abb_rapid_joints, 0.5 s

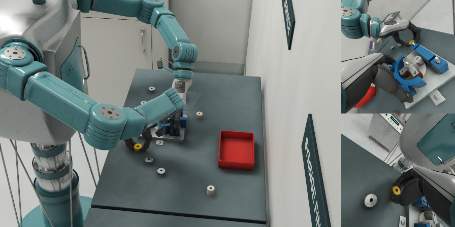R joints 81 29 -98 90 113 -84 -107, 357 -118 14, 0 0 -100, -97 26 0, 24, tips 16 31 123, 24 70 125, 6 69 124. L joints 79 26 -89 87 96 -51 -36, 464 9 41, 0 0 -100, 0 100 0, 96, tips 15 6 124, 21 -114 118, 4 -114 121. Torso joints 343. Base. Camera 600 -1296 1062, -9 79 -61, 99 12 0
T_ROB_R: MoveAbsJ [80.7,28.7,-98.2,90.5,113.1,-84.3,-107.3], vmax, fine, tool0;
T_ROB_R: g_MoveTo 23.8;
T_ROB_R: Set_thumb [15.9,30.8,122.8];
T_ROB_R: Set_index [23.8,70.4,125.1];
T_ROB_R: Set_middle [5.9,68.8,124.3];
T_ROB_L: MoveAbsJ [78.7,25.6,-89.5,87.2,95.7,-50.6,-36.0], vmax, fine, tool0;
T_ROB_L: g_MoveTo 96.0;
T_ROB_L: Set_thumb [15.1,6.0,124.2];
T_ROB_L: Set_index [21.0,-114.2,118.4];
T_ROB_L: Set_middle [3.8,-113.9,120.5];
Set_torso [343.3];
Set_base [0.0,0.0,0.0];

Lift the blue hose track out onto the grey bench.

T_ROB_R: MoveAbsJ [80.8,28.7,-98.1,90.5,112.9,-84.3,-107.4], vmax, fine, tool0;
T_ROB_R: g_MoveTo 29.3;
T_ROB_R: Set_thumb [15.3,25.9,124.4];
T_ROB_R: Set_index [23.8,70.4,125.5];
T_ROB_R: Set_middle [5.9,70.4,125.0];
T_ROB_L: MoveAbsJ [78.9,25.5,-89.4,87.2,95.8,-50.9,-35.7], vmax, fine, tool0;
T_ROB_L: g_MoveTo 90.0;
T_ROB_L: Set_thumb [16.1,-29.7,125.8];
T_ROB_L: Set_index [20.2,-91.7,124.8];
T_ROB_L: Set_middle [4.0,-100.0,123.1];
